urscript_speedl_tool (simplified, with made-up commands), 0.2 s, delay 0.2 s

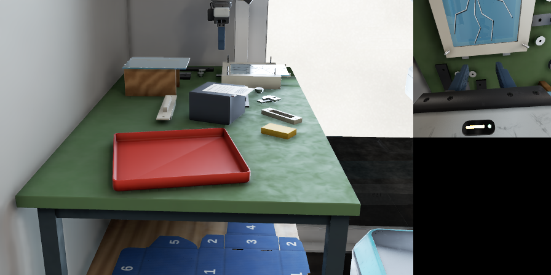R 50 283 1661, 1 100 0, -5 0 -100, 51. Base. Camera 402, 0 34 94, 100 0 0

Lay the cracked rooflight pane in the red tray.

speedl(in_tool([0.002, 0.000, -0.002, 0.00, 0.00, 0.00]), a=5)
rq_move(136)
set_base([-0.046, 0.000, 0.00])
